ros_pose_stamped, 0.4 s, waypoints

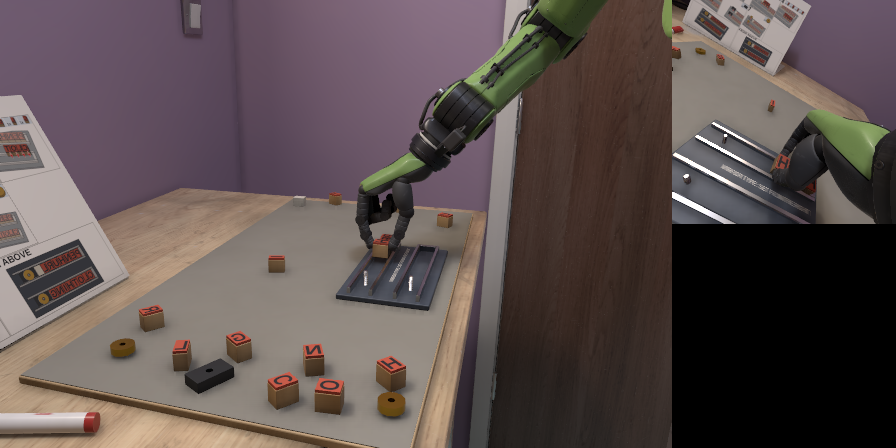R 300 -352 51, 6 9 -99, 86 -51 1, 9, tips 15 30 124, 15 63 125, 7 45 63, -10 43 56. Base. Camera 549 412 320, -22 -93 -29, -97 23 0
pose: {position: {x: 0.3000, y: -0.3520, z: 0.0511}, orientation: {x: -0.867, y: -0.496, z: -0.051, w: 0.025}}
gripper: {position: 0.0092}
thumb: {thumb_x: 0.0150, thumb_y: 0.0296, thumb_z: 0.1243}
index: {index_x: 0.0152, index_y: 0.0628, index_z: 0.1253}
middle: {middle_x: 0.0070, middle_y: 0.0449, middle_z: 0.0634}
ring: {ring_x: -0.0102, ring_y: 0.0426, ring_z: 0.0555}
base: {forward: 0.0000, left: 0.0000, turn_left: 0.000}

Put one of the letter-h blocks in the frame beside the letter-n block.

pose: {position: {x: 0.2991, y: -0.3537, z: 0.0424}, orientation: {x: -0.867, y: -0.496, z: -0.052, w: 0.024}}
gripper: {position: 0.0000}
thumb: {thumb_x: 0.0171, thumb_y: 0.0494, thumb_z: 0.1181}
index: {index_x: 0.0182, index_y: 0.0439, index_z: 0.1190}
middle: {middle_x: 0.0069, middle_y: 0.0444, middle_z: 0.0636}
ring: {ring_x: -0.0102, ring_y: 0.0422, ring_z: 0.0562}
base: {forward: 0.0000, left: 0.0000, turn_left: -0.001}
